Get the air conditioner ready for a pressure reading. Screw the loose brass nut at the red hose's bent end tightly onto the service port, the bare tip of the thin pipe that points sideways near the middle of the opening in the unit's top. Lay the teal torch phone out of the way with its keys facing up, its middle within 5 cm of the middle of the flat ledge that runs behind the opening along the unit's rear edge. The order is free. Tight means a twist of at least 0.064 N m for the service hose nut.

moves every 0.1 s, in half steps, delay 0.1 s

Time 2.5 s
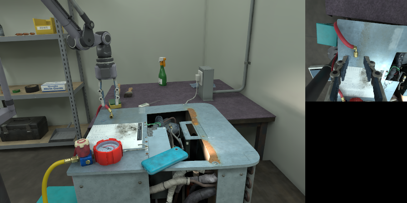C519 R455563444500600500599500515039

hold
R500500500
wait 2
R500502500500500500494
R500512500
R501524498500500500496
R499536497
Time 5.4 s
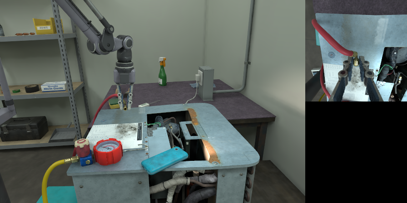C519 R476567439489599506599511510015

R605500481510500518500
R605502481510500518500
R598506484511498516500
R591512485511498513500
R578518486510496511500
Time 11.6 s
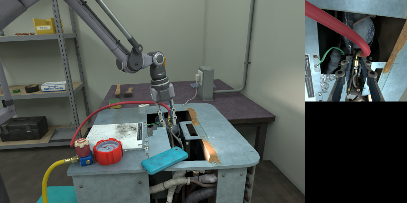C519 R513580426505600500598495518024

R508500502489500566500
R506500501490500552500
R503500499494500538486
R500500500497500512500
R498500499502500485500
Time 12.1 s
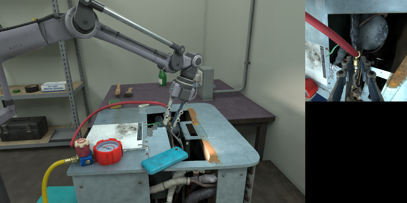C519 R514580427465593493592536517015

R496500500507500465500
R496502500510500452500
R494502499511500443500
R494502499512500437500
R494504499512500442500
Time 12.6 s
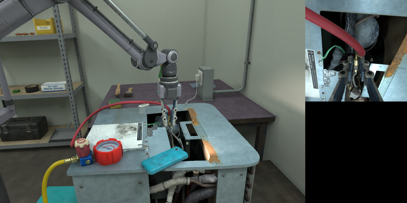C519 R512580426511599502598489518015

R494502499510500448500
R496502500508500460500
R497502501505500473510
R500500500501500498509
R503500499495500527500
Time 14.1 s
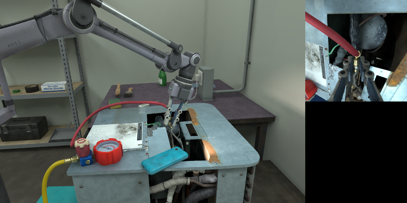C519 R514580427475597495595526517015

R494502499511500443500
R494504499511500439500
R494504499511500439500
R494504499511500443500
R496502500510500457500
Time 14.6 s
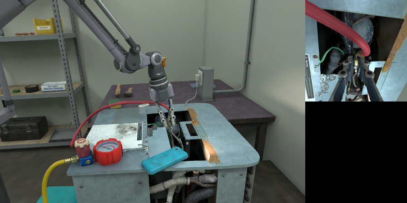C519 R512580426530595505594469517015

R497502498507500469510
R500502500501500494509
R502500501497500521500
R505500499491500546500
R506500501487500564500
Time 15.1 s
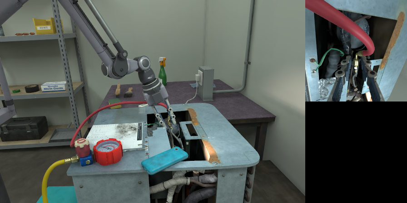C519 R512581426526596505595473517024

R508498502485500572500
R508498502486500571500
R506500501489500561500
R506502501492500549500
R503502499496500526486
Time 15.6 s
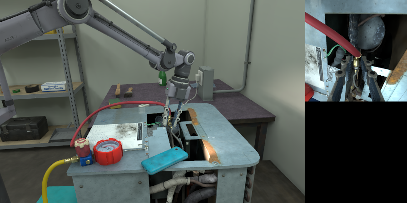C519 R514580427467594494593533517024

R498500499499500497500
R496500500505500473500
R496500500508500456500
R494500499511500446500
R494502499513500440500
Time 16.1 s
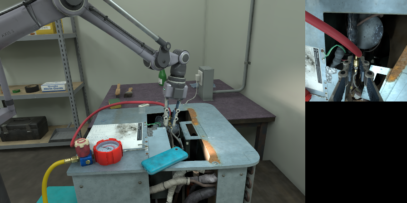C519 R513580426494600499598506518015

R494502499511500439500
R494502499511500443500
R495502497509500454500
R497502498506500466500
R498500499502500480500
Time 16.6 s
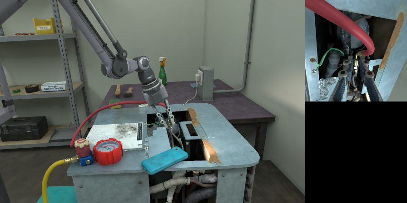C519 R511580426542590508589457516015

hold
R500500500500500500500
hold
hold
R503500499495500516510
R503500499493500535509
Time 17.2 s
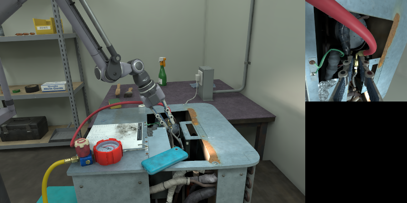C519 R511580426543590508588456516015

R506500501490500552500
R508500502487500564500
R508500502486500571500
R508498502487500569500
R506498501489500557500
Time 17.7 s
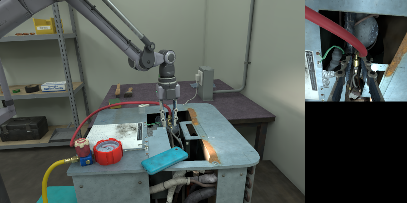C519 R513580427489599497598512518024

R504502500492500544486
R500502500497500517500
R498500499502500489500
R496500500506500466500
R494500499510500452500
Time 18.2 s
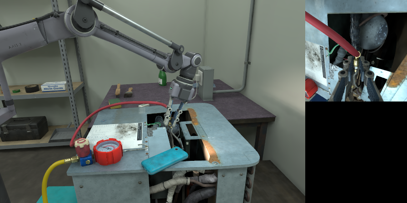C519 R514580426471596494594529517015

R494502499511500443500
R494502499511500439500
R494504499512500442500
R494504499511500446500
R497502498508500456500
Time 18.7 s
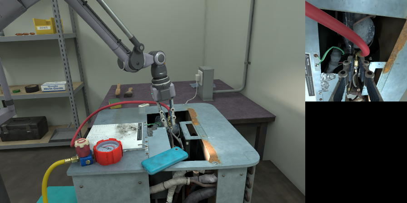C519 R512580426526596505595474518015

R497502498506500471510
R500500500499500497509
R503500499495500525500
R506502501489502549500
R508500502486500566500
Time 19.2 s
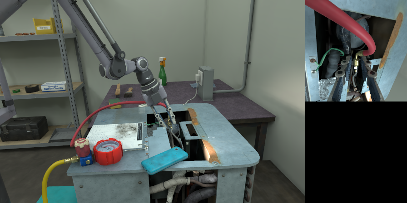C519 R512580426531595505593469517024

R508498502487500572500
R508498502488500570500
R506500501489500561500
R504502500490500548486
hold
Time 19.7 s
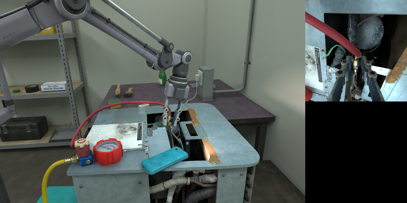C519 R514580427470595495594531517024

R498500499501500494500
R498500499506500471500
R496500500509500454500
R494500499511500443500
R494502499511500439500
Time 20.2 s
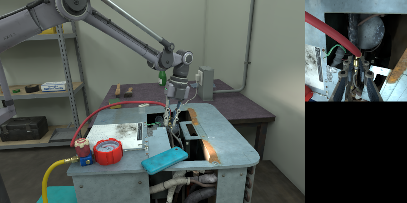C519 R513580426489599498598511518015

R494502499510500441500
R495504497510500445500
R495502497509500454500
R497502498506500466510
R499502497502500492509
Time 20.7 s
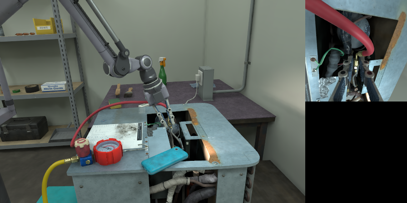C519 R511580426540591507590459517015

R503500499497500521500
R506500501489500545500
R507500504485500563500
R508498502486500571500
R508498502487500572500
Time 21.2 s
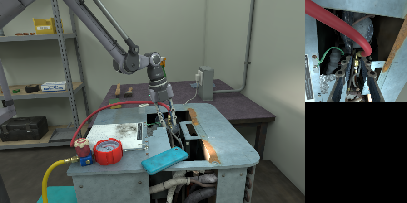C519 R513580426508600501598492518024

R506500501490500564500
R504502500491502550500
R503502499493500526486
R500500500500500500500
R497500501505500475500
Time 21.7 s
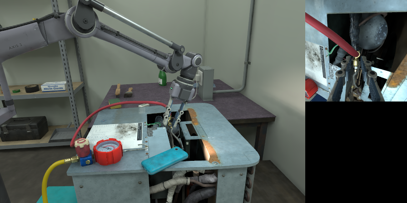C519 R514580426465593493592536517015

R496500500510500457500
R494502499510500445500
R494502499511500439500
R494504499513500440500
R494504499511500443500
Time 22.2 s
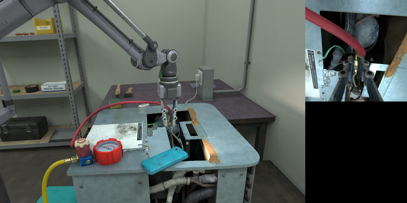C519 R512580426511599502598489518015

R494504499508500451500
R497502498506500466500
R498502499503500479500
hold
hold
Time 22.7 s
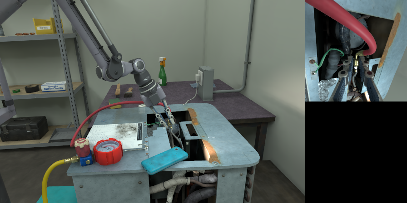C519 R511580426545589508587454516014

R503500499497500517510
R504500500494500534509
R506500501490500552500
R508500502486500566500
R508500502485500572500
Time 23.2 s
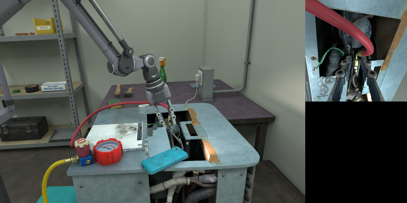C519 R512580426516599503597484518024

R508498502487500569500
R506500501490500559500
R503502499493500543487
R500500500497500517500
R497500501502500489500
